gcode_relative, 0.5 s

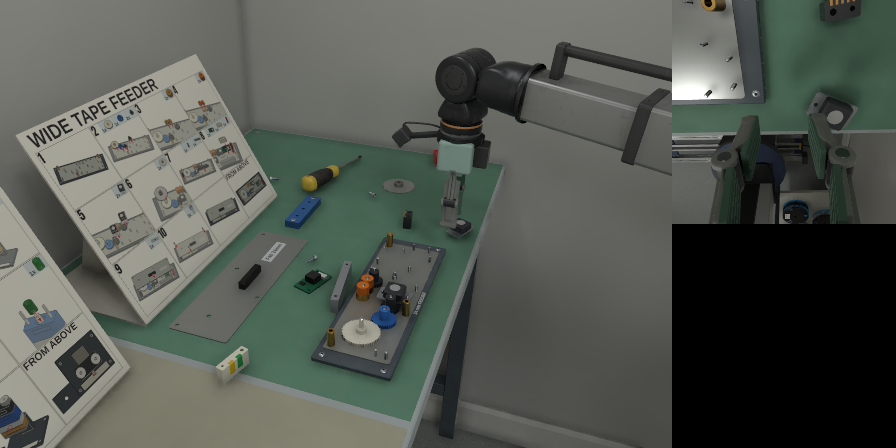R 716 -234 67, 0 1 -100, 1 -100 -1, 39. Base. Camera 578 673 561, 30 -81 -50, -94 -35 0

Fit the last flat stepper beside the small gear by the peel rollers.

G91 G1 X-7.3 Y-38.4 Z-3.4 A0.0 B0.3 C-18.1 S42.1
